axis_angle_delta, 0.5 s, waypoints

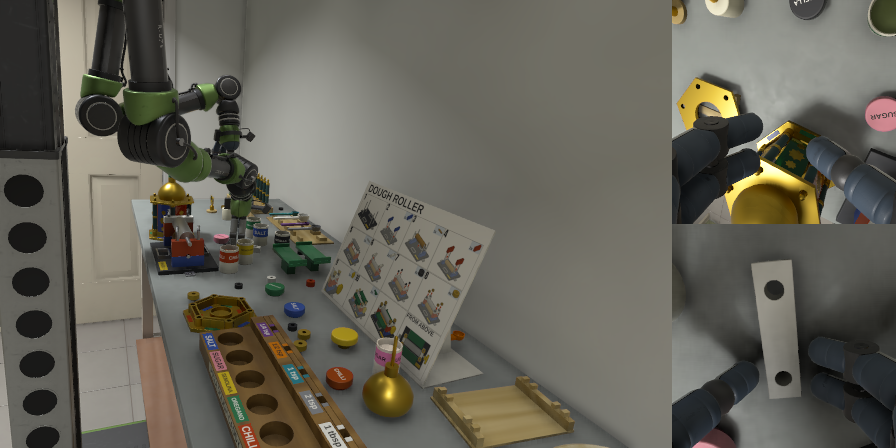R 357 112 19, 0 0 -100, -38 -93 0, 29, tips 0 -23 145, 12 22 146, -12 22 146. L 335 267 203, -6 33 -94, 17 -93 -34, 26, tips 0 22 145, 12 -21 147, -12 -21 146. Base. Camera 25 -1148 456, 43 86 -26, 90 -42 10

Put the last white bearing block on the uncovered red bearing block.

right position: 0.0 0.0 -0.2; rotation: 0.94 0.12 -0.33 0.1; gripper: 1.9; thumb: 0.0 0.5 0.0; index: 0.0 -0.5 0.0; middle: 0.0 -0.5 0.0
left position: 0.0 0.0 0.0; rotation: -0.13 0.99 0.00 0.1; gripper: 2.6; thumb: 0.0 0.1 0.0; index: 0.0 0.0 0.0; middle: 0.0 0.1 0.0
base: 0.0 0.0 0.0
